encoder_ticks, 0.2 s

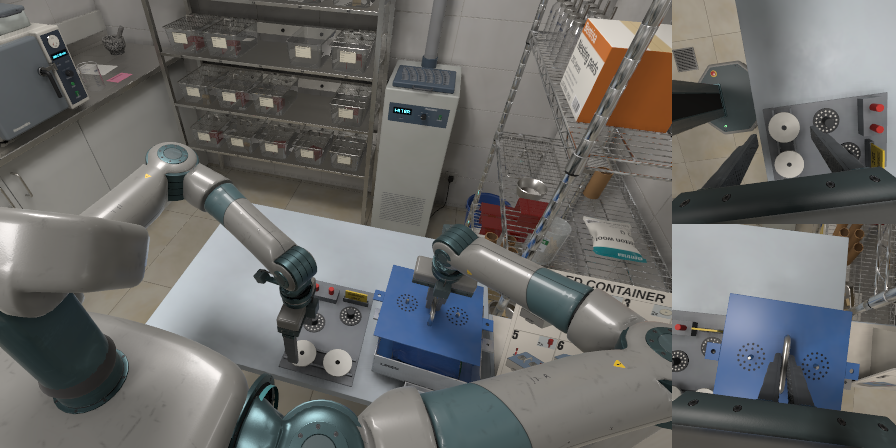R joints 103 66 -112 120 -101 71 58, 552 -381 142, 21 0 -98, -4 -100 0, 11. L joints 93 2 -108 116 84 -73 25, 401 -84 84, 0 0 -100, 100 1 0, 95. Torso joints 770. Base. Camera -52 -285 912, 71 19 -68, 27 -96 2
3217,2802,770,3412,895,2860,2706,11,3101,2073,824,3367,3009,1216,2331,95,770,0,0,2048

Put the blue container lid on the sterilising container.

3219,2835,752,3451,875,2855,2716,0,3101,2073,824,3367,3008,1216,2332,95,771,0,0,2048
